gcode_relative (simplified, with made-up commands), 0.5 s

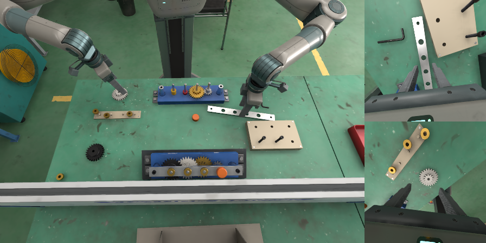R 371 -336 79, -8 18 -98, -90 -43 -1, 92. L 586 204 44, 0 0 -100, 94 -35 0, 47. Base. Camera 933 -126 736, -44 7 -90, 18 98 -1

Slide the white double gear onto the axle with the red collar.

T1 G91 G1 X-0.8 Y-6.2 Z-14.1 A0.7 B0.2 C0.2 S92.4
T2 G91 G1 X0.3 Y0.0 Z-0.2
